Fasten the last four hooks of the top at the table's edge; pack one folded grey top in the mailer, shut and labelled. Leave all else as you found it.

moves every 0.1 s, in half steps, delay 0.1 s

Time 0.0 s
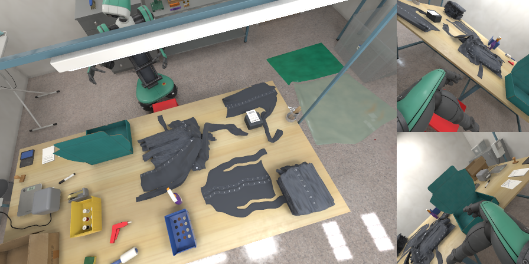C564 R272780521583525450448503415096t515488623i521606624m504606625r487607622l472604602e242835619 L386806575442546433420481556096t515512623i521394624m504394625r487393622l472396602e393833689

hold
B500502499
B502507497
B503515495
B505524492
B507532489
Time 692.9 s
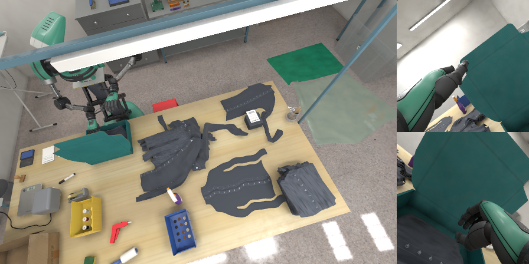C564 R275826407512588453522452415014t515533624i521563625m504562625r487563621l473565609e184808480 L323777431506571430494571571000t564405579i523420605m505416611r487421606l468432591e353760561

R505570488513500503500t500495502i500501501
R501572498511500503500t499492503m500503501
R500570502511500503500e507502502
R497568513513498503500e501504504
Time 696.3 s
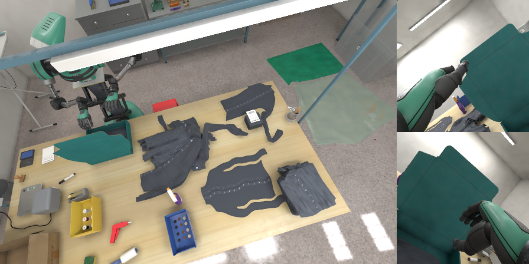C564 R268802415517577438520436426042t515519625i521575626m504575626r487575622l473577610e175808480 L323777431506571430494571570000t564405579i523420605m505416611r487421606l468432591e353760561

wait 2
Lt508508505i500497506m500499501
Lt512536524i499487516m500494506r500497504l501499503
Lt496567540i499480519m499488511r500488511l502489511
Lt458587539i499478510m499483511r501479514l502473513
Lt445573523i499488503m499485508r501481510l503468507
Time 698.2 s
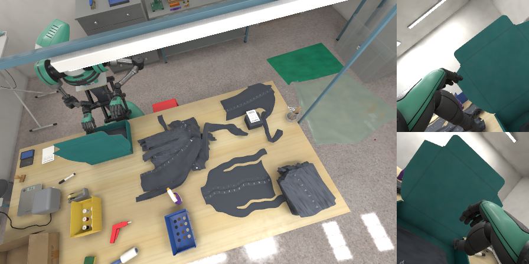C564 R268814415516577439520436425042t515519625i521575626m504575626r487575622l473577610e186829498 L323789431506571430494570571096t515512623i521396625m504394625r488393621l473399604e348788561

R498498500e530520532 Le486548493
hold
hold
hold
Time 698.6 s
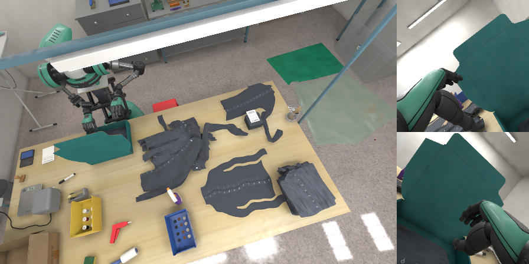C564 R268817415517577438520436426042t515519625i521575626m504575626r487575622l473577610e192835505 L323791431506571430494571571096t515512623i521396625m504394625r488393621l473399604e346799560

hold
R501490496498500500500t500497500i500503500m500503500r500503500l500504500e494498483 L506500492500498508500t500491501i500504500m500505500r500505500l499505503
R502476491t500495500i500505500m500505500r500505500l500506500e489494462 L513498486500494518500t500486501i500510500m500510500r500511500l500509504
R503460487496500499500r500505500e491488445 L520496481501492529500t500485501i500510500m500512500r500512500l500511505
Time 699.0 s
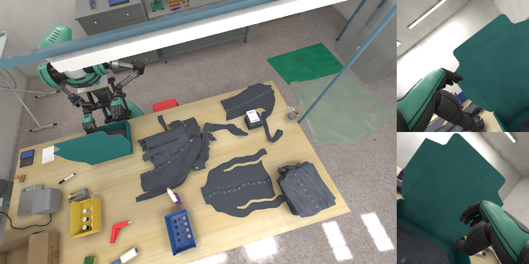C564 R268816415517577438520436426043t515518625i521576626m504576626r487576622l473578610e191835504 L324792431505571430493571571096t515510624i521397625m504395625r488394621l473400605e345799560

R504450485e493482438 L523498478502490533500t500488500i500507499m500512500r500512500l500512502
R504444483496500499500e493476430 L527498475502490534500t500488500i500508499m500512500r500512500l500505501
R504440483496500499500e489470422 L527498475503490536500t500493500i500512500m500512500r500512500l500503500
R504440481496500499500e486464419 L527498477501488537500t500499500i500505500m500502500r500505500
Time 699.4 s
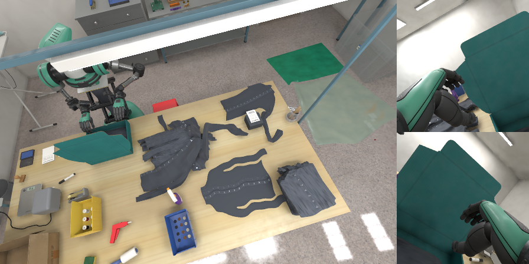C564 R268807411517575436519434428051t515514625i521580626m504580626r487581621l473583610e190831492 L327791427495572430474566570067t515492624i521409625m504410625r488410621l473415610e344802555

R504438481496500499500e488458418 L525498477501488537500t500489499i500504500m500502500r500503500
R504438481e489452422 L525496475500488535500t500499500i500502500m500502500r500502500
R504440483496498499500e488448427 L527498475502490534500t500493500i500505500l500502500
R504438481e487442429 L527496477502490534500t501481497i500514499m500508499
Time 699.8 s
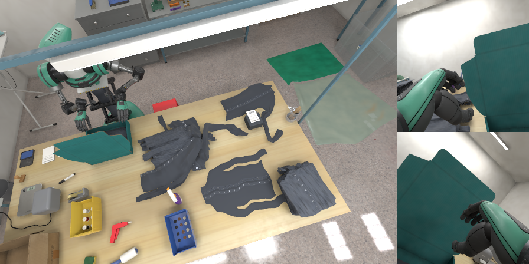C564 R269795407517573434519431430051t515514625i521580626m504580626r487581621l473583610e188823476 L332791422482569430453556568052t515484624i521417625m504416625r488417621l473416610e343806549

R504438481496500499500e488438433 L527500477503490536500t500499500i500501500m500501500
R505436480496500499500e489434437 L525498477501488537500t500507500m500501500
R505440480496500499500e488432443 L525498477501488537500
R504440481496500499500e493436452 L525498477500490535500
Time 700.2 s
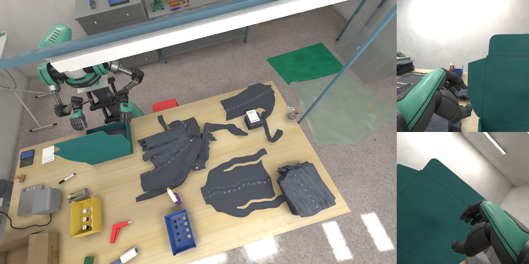C564 R270782403518571431518429432051t515514625i521580626m504580626r487581621l473583610e185811462 L337790417470564429435541564044t515480624i521422625m504420625r488418621l473418610e341808543

R504438481496500499500e502448467 L527498477502490534500
R504438481496500499500 L525500477503488536500
R505436480 L525498477503488536500
R508440475498498499500e516460482 L525500477500490535500
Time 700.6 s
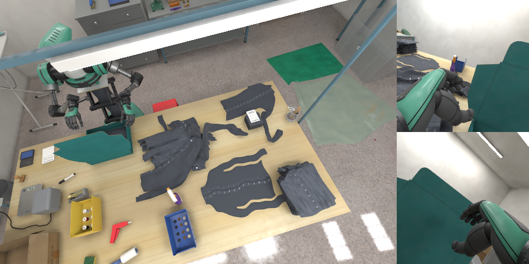C564 R271769399518568429517427434051t515514625i521580626m504580626r487581621l473583610e186800455 L342790412461557428423522559051t515486624i521420625m504420625r488418621l473418610e339810537

R513444468e506444476 L523498478500490533500
R517454459e509444477 L521500478501490531500
R522460454500500500500e521452487 L520498481503490528500
R527468450502500501500e531460492 L517500484502492524500
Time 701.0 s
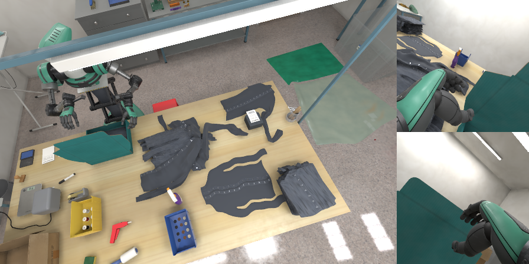C564 R273759393519568429518426435051t515514625i521580626m504580626r487581621l473583610e188790451 L346789408454548425416505555051t515486624i521420625m504420625r488418621l473418610e336811530

R529468450502500501500 L515498486501494522500
R528470448502500501500 L514500488500494518500
R528474446502500500500 L510498491500494516500
R525490449502500500500 L508500492501496514500
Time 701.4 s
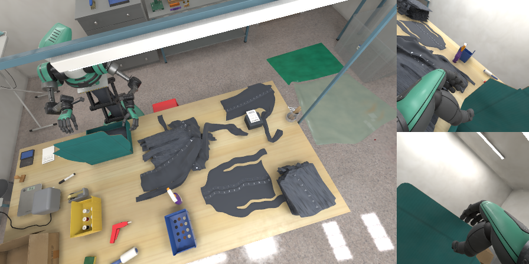C564 R278752382518570430518428433051t515514625i521580626m504580626r487581621l473583610e195782450 L349789404450540423414489550051t515486624i521420625m504420625r488418621l473418610e335811526

R519506452 L508498492501496512500
R513518462 L508498492501496512500
R509520471 L508500492501496512500
R505520480500500500500 L509500494499496513500
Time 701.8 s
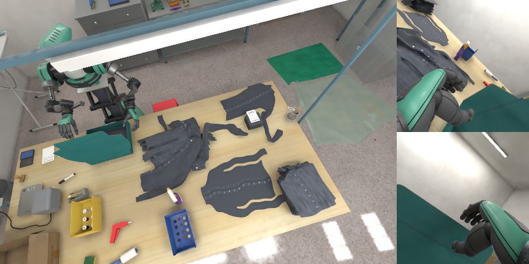C564 R282753372518571431518429432051t515514625i521580626m504580626r487581621l473583610e200778450 L351789403449536422414480547051t515486624i521420625m504420625r488418621l473418610e334811523

R504516483 L509498494499496513500
R505514486 L509500494501496512500
R505514486 L506498492500496510500
L503498495500498508500
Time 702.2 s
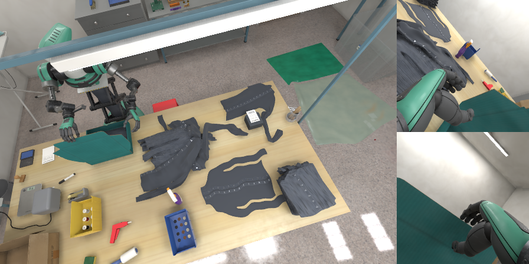C564 R283756368518571431518429432051t515514625i521580626m504580626r487581621l473583610e201778451 L353789401448532420415473545051t515486624i521420625m504420625r488418621l473418610e333810521

R499504496 L501498498
hold
hold
hold
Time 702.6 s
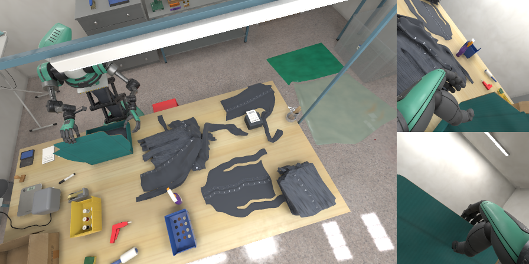C564 R284758367518571431518429432051t515514625i521580626m504580626r487581621l473583610e201778451 L353788400448530420415470544051t515486624i521420625m504420625r488418621l473418610e333810520

Rt500507500i500495500m500495500r500495500l500497500
hold
Ri500495500m500495500r500495500l499497500
Rt500505500i500494500m500495500r500495500l499497500
Rt500505500i500494500m500495500r500495500l500497500
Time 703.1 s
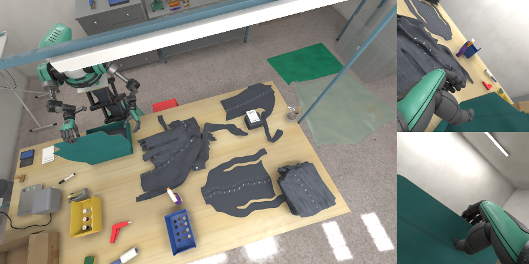C564 R284758367518571431518429432042t515519625i521576626m504576626r487577622l473580610e201778451 L353788400448530420415470544051t515486624i521420625m504420625r488418621l473418610e333810520

Ri500494500m500495500r500495500l500497500
Rt500505500i500494500m500494500r500495500l500497500
Rt500505500i500494500m500494500r500495500l500497500
Rt500506500i500494500m500494500r500495500l500497500
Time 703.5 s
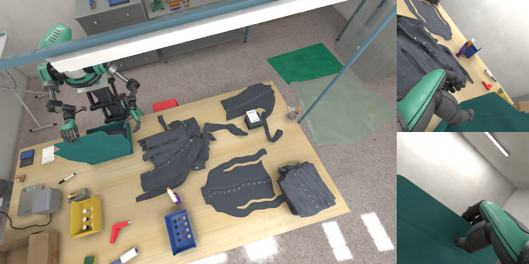C564 R284758367518571431518429432029t515525625i521568626m504569626r487570622l472576610e201778451 L353788400448530420415470544051t515486624i521420625m504420625r488418621l473418610e333810520

Rt500505500i500494500m500494500r500495500l500496500
Rt500505500i500494500m500494500r500495500l500496500
Rt500505500i500494500m500494500r500495500l500496500
Rt500501499i500499499m500494499r500495500l500495500
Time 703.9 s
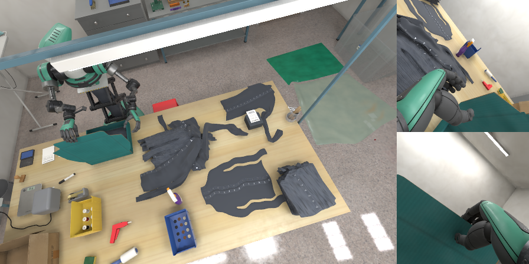C564 R284757367518571431518429432016t515531625i521561626m504561626r487564622l473572610e201778451 L353788400448530420415470544051t515486624i521420625m504420625r488418621l473418610e333810520

Rm500494500r500495500l500495500
Rm500495500r500495500l500494500
Rm500495500r500495500l500499500
Rt501508498i500497499m500499499r500495500l500498499
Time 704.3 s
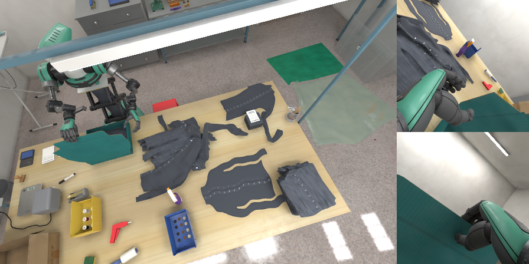C564 R284758367518571431518429432012t515531624i521561625m504555626r487558622l472567610e201778451 L353788400448530420415470544051t515486624i521420625m504420625r488418621l473418610e333810520

Rt502523492i500489496m500496497l500497499
Rt504536484i499482493m500493495r501494498
Rt505536482i499483493m500491495r501492497l501497500
Rm501490494r501492496l501497500
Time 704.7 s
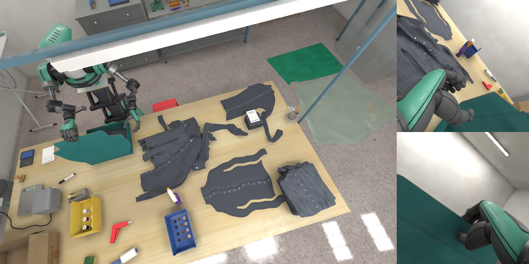C564 R284758367518571432518429432004t515535623i521556623m504552625r487554622l472566609e201778451 L353788400448530420415470544051t515486624i521420625m504420625r488418621l473418610e333810520

Rt505533483l501497500
Rm501489494r502492497
Rt505533483i500487495r502493497l500497499
hold
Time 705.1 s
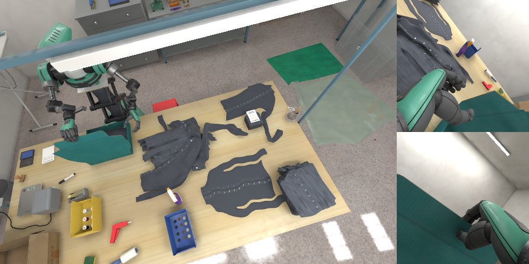C564 R284758367518571432519430431000t515537623i520553623m506551624r487553622l472563609e201778451 L353788400448530420415470544051t515486624i521420625m504420625r488418621l473418610e333810520

hold
hold
hold
hold
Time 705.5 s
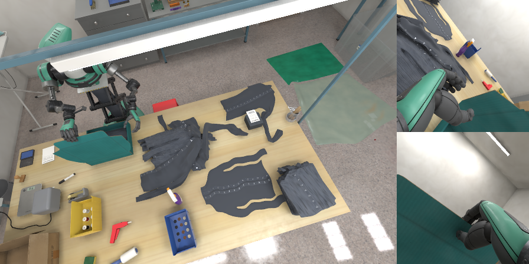C564 R284758367518571432519430431000t515537623i520553623m506551624r488552622l472562609e201778451 L353788400448530420415470544051t515486624i521420625m504420625r488418621l473418610e333810520

R500496502
hold
hold
R495500512485502496500
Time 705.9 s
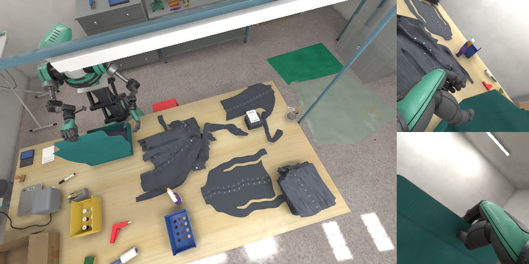C564 R284758367518571432519430431000t515537623i520553623m506551624r488552622l472562609e201778451 L353788400448530420415470544051t515486624i521420625m504420625r488418621l473418610e333810520

R492504525471500491500
R490512533464500488500e457554500
R490514535462500489500
R492520533460502489500
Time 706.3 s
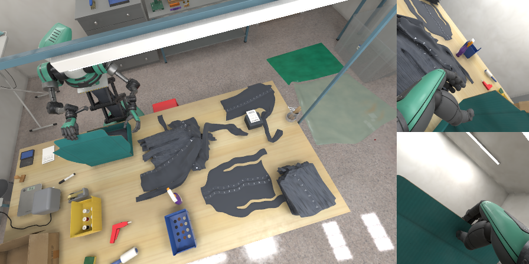C564 R283758371520560423516420442000t515537623i520553623m506551624r488552622l472562608e197784451 L353788400448530420415470544051t515486624i521420625m504420625r488418621l473418610e333810520

R493526531460500487500
R494530526460500487500
R495538522460500487500
R496544515462500489500
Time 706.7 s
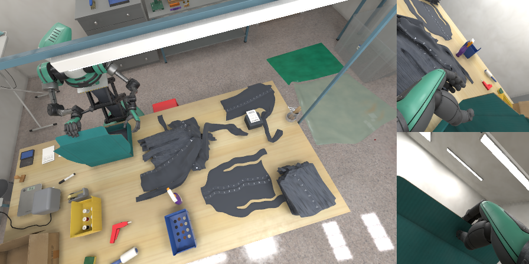C564 R281760377524536410510407465000t515538623i520553623m506551624r488552622l472562609e190794453 L353788401448530420415470544051t515486624i521420625m504420625r488418621l473418610e333810520

R498550509462500489500r501492496l501499500e488528511
R499554502462500489500e496518507
R500556498462500489500t505530484i500484493m499485492
R502558493464500488500
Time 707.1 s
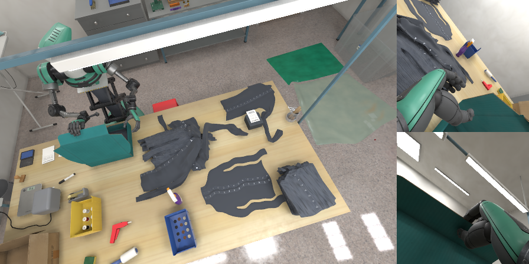C564 R280765380525509404503400491000t515542622i519554624m506553625r488554622l473562609e188799455 L353788401448530420415470544051t515486624i521420625m504420625r488418621l473418610e333810520

R503558489464500488500
R504554485467500490500
R504546485469500491500
R503532489482500494500
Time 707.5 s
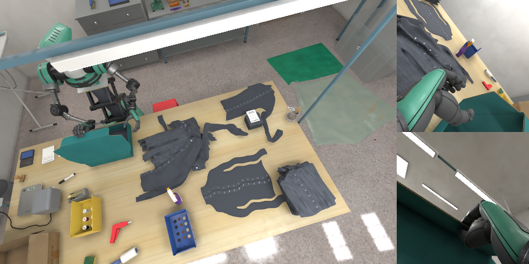C564 R281773379525482405496402517000t515540622i517552623m506552625r488553621l473561609e193800456 L353788401448530420415470544051t515486624i521420625m504420625r488418621l473418610e333810520

R502520493493498498500
hold
hold
R501512496504500499500
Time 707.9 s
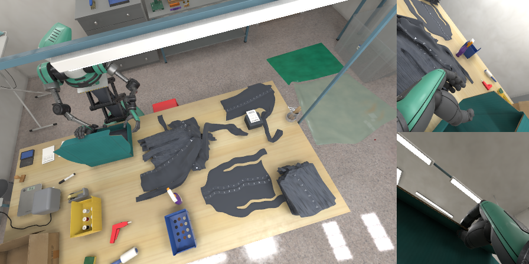C564 R281775378525472407494404527000t515540623i517552623m506552624r488552621l473561609e198798457 L353788401448530420415470544051t515486624i521420625m504420625r488418621l473418610e333810520

R501502498500500500500
hold
hold
hold
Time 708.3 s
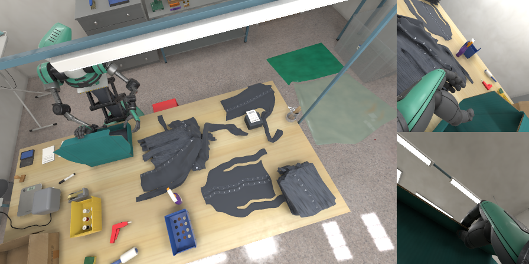C564 R281774378525472407494404528000t514540623i517551623m506552624r488552621l473561609e198798457 L353788400448530420415470544051t515486624i521420625m504420625r488418621l473418610e333810520

Rt505529486r501494497
Rt502514495i502494498m499494497r500497499
Rt500500499i500501500m500501500r500501500
Rt500499500l500501500
Rt500499500i499501500m501501500r500502500l500502500
Rt500498500i499501499m501501499r500501499l500503500
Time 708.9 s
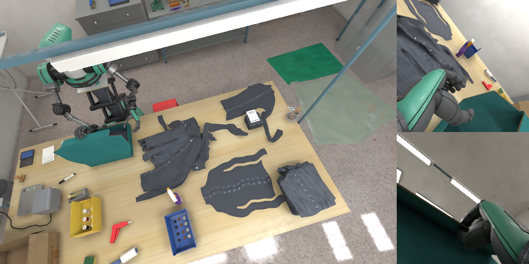C564 R281774378525472407494404528001t514538623i518554624m505554625r488554622l473561609e198798457 L353788400448530420415470544051t515486624i521420625m504420625r488418621l473418610e333810520

Rt500496500i499502499m501502499r500503499l500505500
Rt500490501i500512501m500509500r500508499l500510501
Rt501485501i500521501m499511500r500515500l500513501
Rt501485501i503524500m499514500r500520499l500512500
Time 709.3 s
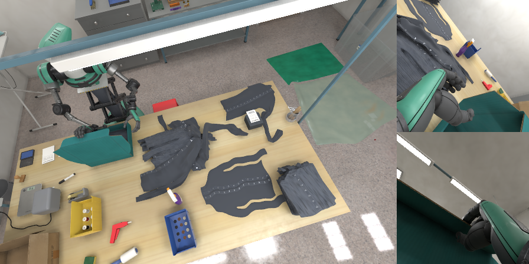C564 R281775378525472407494404527017t514532623i517563624m506563626r487563621l473570609e198798457 L353788400448530420415470544051t515486624i521420625m504420625r488418621l473418610e333810520

Ri502512500m499509499r501516498l499507500
Ri501501500m499505499r501511498l499502500
Ri502495501r500500501
Rr500495502
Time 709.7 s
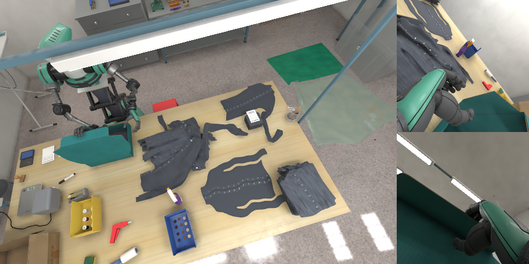C564 R281775378525472407494404527042t515519624i519577625m504576625r488582620l473580609e198798457 L353788400448530420415470544051t515486624i521420625m504420625r488418621l473418610e333810520

Rm500499500l500498500
hold
Rl500497500
hold
hold
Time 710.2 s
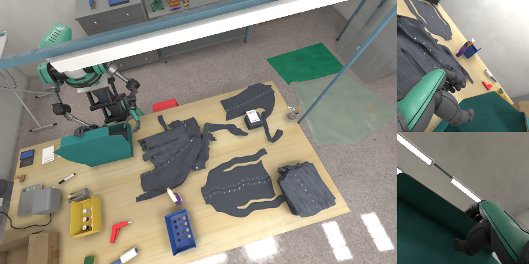C564 R281775378525472407494404527042t515519624i521575625m504575625r488576622l473579609e198798457 L353788400448530420415470544051t515486624i521420625m504420625r488418621l473418610e333810520

R492504527504500499500
R482508552505500497500t500496500i500503500m500503500r500503500l499501500
R469504559511498487500t500495500i500505500m500505500r500505500l499504500
R460496549516496480500t500495500l499505500
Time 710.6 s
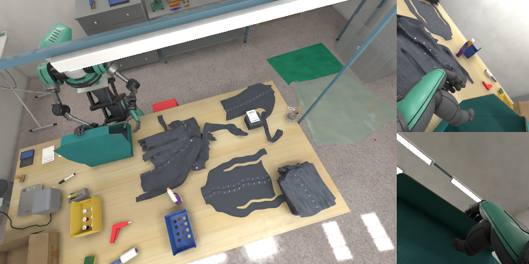C564 R280776381525474407494403525042t515519624i521575625m504575625r488576622l473578609e193801457 L354788400448530420415470544051t515486624i521420625m504420625r488418621l473418610e333810520

R460492528521492474500
R461492509522492472500
R463492499523492470500
R464492496525492469500r499498499l501499500
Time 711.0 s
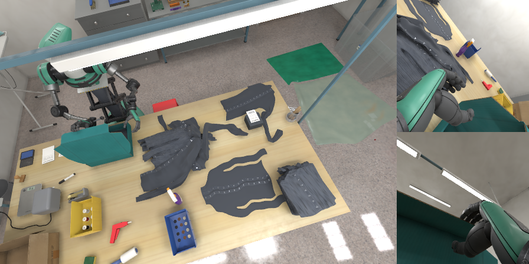C564 R272775389525483405478403512052t515514624i521580625m504580625r488582622l472584609e185807459 L353788400448530420415470544051t515486624i521420625m504420625r488418621l473418610e333810520

R464492496525492469500
R464492496526494471500r499496499
R462494497524494472500
R462492495523492470500
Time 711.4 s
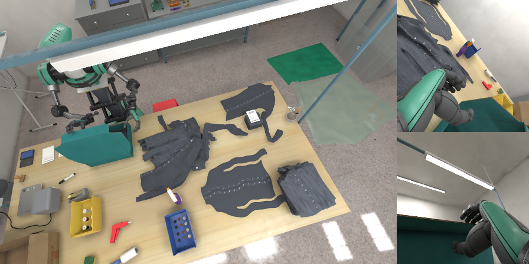C564 R266774389528494404458409493052t515513624i521580625m504580625r488582621l473583609e182811462 L353788400448530420415470544051t515486624i521420625m504420625r488418621l473418610e333810520

R462494495525492469500r499497500e483510508
R462494495525492469500
R462494495526494471500r499497500
R464494494526494471500
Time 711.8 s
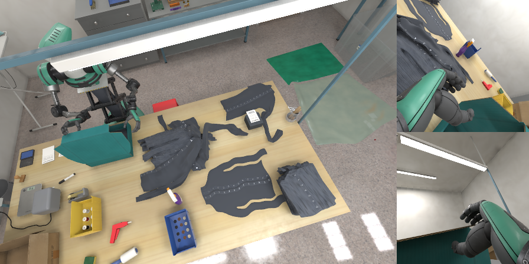C564 R260773388533503405443420478052t515513624i521580625m504580625r488581621l473583609e179813463 L353788400448530420415470544051t515486624i521420625m504420625r488418621l473418610e333810520

R464494494526492471500
R464494494523492470500
R462494495524492472500r500501501
R462490497524492472500
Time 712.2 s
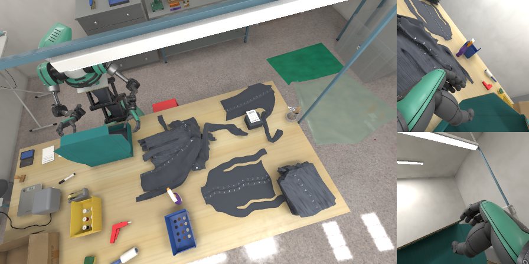C564 R252773387540513409429441461052t515513624i521580625m504581625r487579621l473583609e177816466 L353788400448530420415470544051t515486624i521420625m504420625r488418621l473418610e333810520

R462492497526492471500r501502500e491506506
R464492496524494472500e493506504
R464494494524494472500e495506505
R464494494524492472500e498508507
